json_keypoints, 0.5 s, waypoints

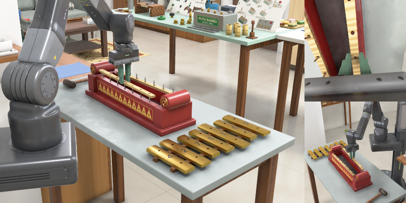R 372 387 913, 0 0 -100, -91 -42 0, 17. Base. Camera 187 -1141 1441, 18 91 -37, 98 -19 -1
{"arm": {"points": [371.9, 386.7, 1032.8, 388.6, 394.5, 912.8, 354.8, 379.0, 912.8]}, "base": [0.0, 0.0, 0.000]}

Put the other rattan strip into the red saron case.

{"arm": {"points": [371.8, 386.2, 1008.4, 380.8, 390.5, 888.4, 362.5, 382.1, 888.4]}, "base": [-0.2, 0.2, 0.000]}
